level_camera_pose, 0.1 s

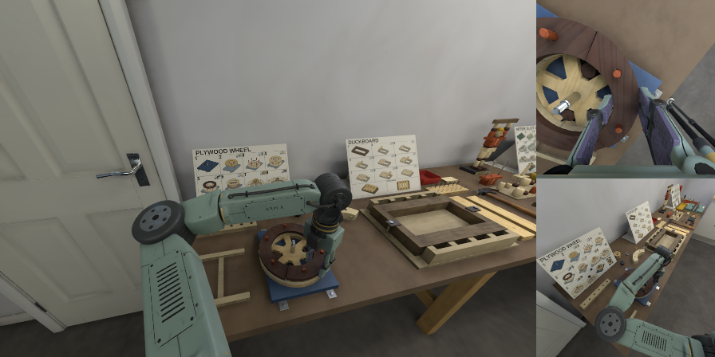R 141 468 333, 0 100 0, 67 0 -74, 40. Base. Camera 535, 0 49 87, 100 0 0
R535617333500600500567500426040 B500500500

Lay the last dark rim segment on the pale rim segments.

R535618333500600500567500426030
